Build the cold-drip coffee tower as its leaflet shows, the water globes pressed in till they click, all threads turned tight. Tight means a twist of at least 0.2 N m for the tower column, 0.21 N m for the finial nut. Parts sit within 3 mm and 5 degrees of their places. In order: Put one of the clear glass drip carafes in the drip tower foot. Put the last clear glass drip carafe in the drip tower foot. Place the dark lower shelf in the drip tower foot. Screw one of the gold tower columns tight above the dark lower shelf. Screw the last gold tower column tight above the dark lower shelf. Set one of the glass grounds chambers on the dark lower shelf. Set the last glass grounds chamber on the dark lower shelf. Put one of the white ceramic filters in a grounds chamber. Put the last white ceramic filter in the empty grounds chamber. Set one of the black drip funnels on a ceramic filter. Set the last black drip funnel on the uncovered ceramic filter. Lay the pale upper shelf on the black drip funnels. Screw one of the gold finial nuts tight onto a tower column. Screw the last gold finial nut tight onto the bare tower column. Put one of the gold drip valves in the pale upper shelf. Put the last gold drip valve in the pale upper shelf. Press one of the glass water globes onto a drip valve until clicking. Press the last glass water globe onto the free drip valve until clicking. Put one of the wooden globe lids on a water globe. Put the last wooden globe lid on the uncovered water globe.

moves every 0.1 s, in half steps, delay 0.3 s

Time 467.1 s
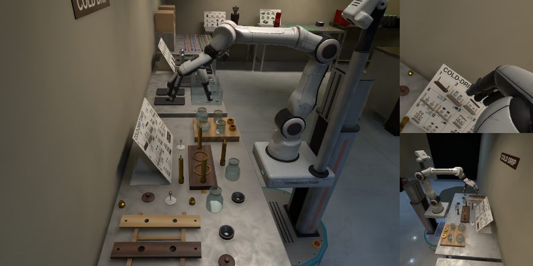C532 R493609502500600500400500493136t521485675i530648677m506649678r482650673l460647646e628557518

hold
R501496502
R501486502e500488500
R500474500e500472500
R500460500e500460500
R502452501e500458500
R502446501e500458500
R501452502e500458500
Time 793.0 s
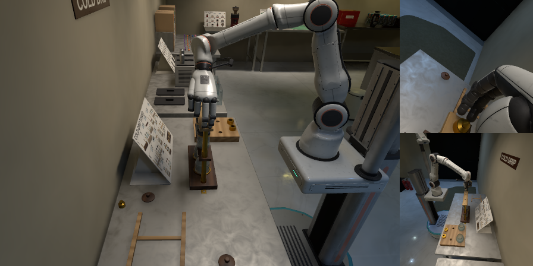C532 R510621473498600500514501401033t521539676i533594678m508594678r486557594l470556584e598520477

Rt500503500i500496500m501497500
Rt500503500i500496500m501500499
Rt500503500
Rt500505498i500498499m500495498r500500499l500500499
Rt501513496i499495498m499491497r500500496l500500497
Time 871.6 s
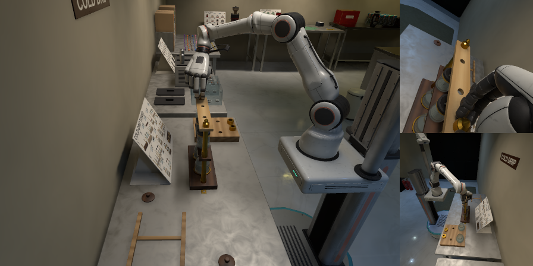C532 R505621540500600500469501405017t521548675i534587678m509586677r486557588l470557578e584536506

R503496495501588504500r499501496l500501497
R503496495503584503500t502530488
R503496495503578503500
R503496495503572503500r500502498l500501499
R501496496503560503500
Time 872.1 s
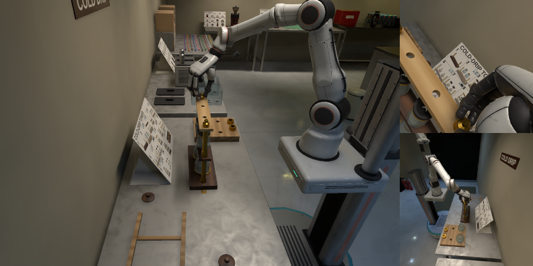C532 R505621539502600499409501459015t522549675i534586677m508585677r486558582l470558574e601523493

R501496496502552501500
R501496498502548501500
R501496498502536501500
hold
hold
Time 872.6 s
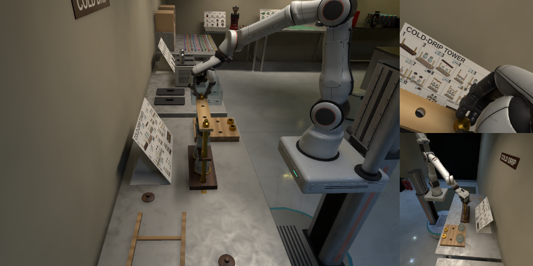C532 R505621539501600499401501517015t521549675i534585677m508586677r486560580l469559572e612517480

hold
Rt506530489m500484493r499501499
hold
hold
R502494501
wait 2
R502496501500516500500
R502496499500532500500t507530488i496483494
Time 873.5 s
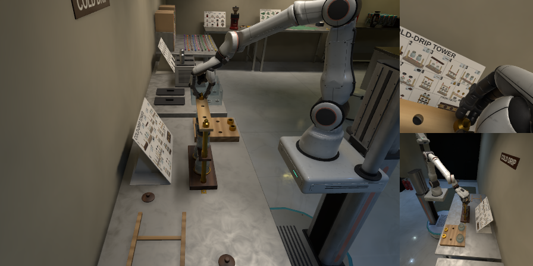C532 R505621539500600500404500527016t520549675i534585677m508587678r485561579l469559572e614516478

R502496499502538499500
R502496499502538499500
R502496499502538501500
R502496499501538502500
R502496501500536500500t510530489m499482492
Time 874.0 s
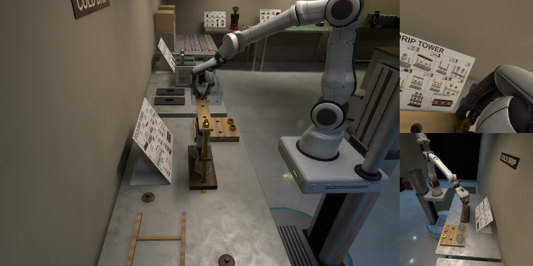C532 R505621538501600500412501547016t519549675i534585677m508587678r485561579l469559572e616516476

R502496501502536499500
R503496503502526499500
Rt513531488i496485494m499481491
R505498503499504498500
hold
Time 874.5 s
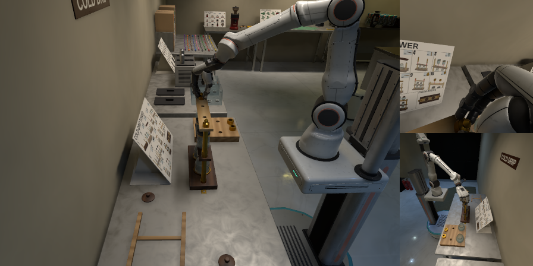C532 R505621538500600500431500572016t517549675i534584677m509588678r485561579l469559572e616516474

R506508500t501523491i499491497m500483493r500501500
R506508500499504498500
R506508500499520498500t500525490m500483492
R506510498498542499500
R504510499498554499500
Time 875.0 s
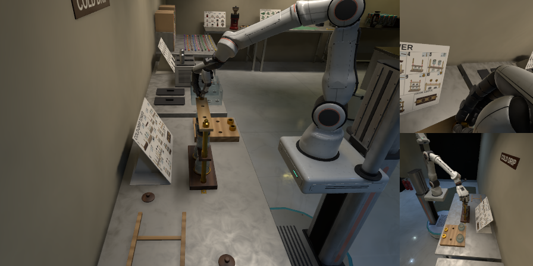C532 R505620539499600501433499574006t527554674i532578675m509585677r485561579l469559572e616516474

R504510499499552496500
R506510500499532496500t502528489i498491497m498480491
hold
hold
hold
